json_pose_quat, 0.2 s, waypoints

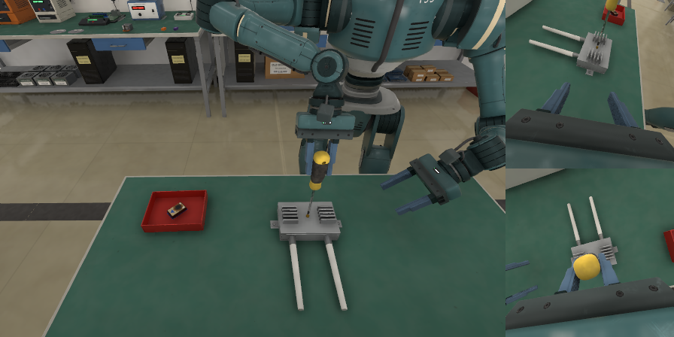R 494 -125 205, 39 7 -92, 21 -98 1, 33. L 440 71 103, 26 -74 -62, -94 -33 0, 70. Base. Camera 922 -157 591, -70 -19 -69, -25 97 -1
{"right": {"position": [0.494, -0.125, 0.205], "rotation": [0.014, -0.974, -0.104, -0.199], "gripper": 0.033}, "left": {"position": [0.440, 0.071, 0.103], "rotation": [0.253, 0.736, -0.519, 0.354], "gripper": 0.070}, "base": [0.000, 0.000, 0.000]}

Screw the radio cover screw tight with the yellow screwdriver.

{"right": {"position": [0.495, -0.125, 0.200], "gripper": 0.000}, "left": {"position": [0.440, 0.070, 0.103]}}
